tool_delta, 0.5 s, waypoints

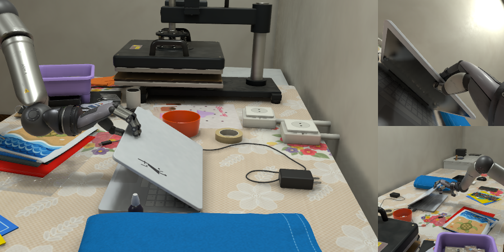R -113 317 795, 80 60 -3, 60 -80 -2, 1, tips 12 34 104, 16 47 105, 3 48 106, -11 48 102. Camera 430, 1 35 94, 100 -2 0

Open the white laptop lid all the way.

R502470460500500500499t503521490i501484493m501491496r501496498
